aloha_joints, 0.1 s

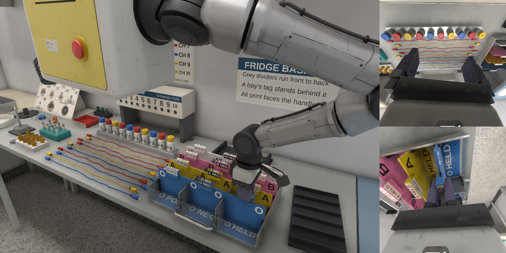R joints 53 65 -121 130 28 -59 -7, 200 -298 128, 0 0 -100, -100 -9 0, 12. L joints 10 56 -14 122 61 -102 32, 393 369 310, 6 -6 -100, -6 -100 5, 94. Torso joints 606. Base. Camera -354 -528 609, 72 56 -41, 61 -79 -1
[0.181, 0.970, -0.237, 2.134, 1.063, -1.778, 0.558, 1.00, 0.926, 1.137, -2.106, 2.263, 0.496, -1.031, -0.124, 0.13, 0.606, 0.000, 0.000, 0.000]

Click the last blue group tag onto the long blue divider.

[0.181, 0.970, -0.237, 2.134, 1.063, -1.778, 0.558, 1.00, 0.921, 1.129, -2.105, 2.250, 0.495, -1.025, -0.123, 0.00, 0.606, 0.000, 0.000, 0.000]
